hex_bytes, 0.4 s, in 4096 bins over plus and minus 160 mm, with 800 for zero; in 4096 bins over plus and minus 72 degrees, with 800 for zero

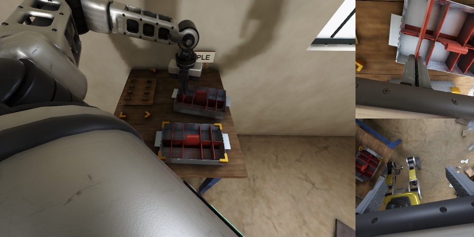R 354 6 7, 0 100 0, 74 0 -67, 110. L 27 369 410, 1 100 0, 98 -1 -21, 3. Base. Head 42 54. Camera 465, 0 81 59, 100 0 0

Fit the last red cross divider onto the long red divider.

8008008008008008000007FF7E9900800800800FFF800800800800800
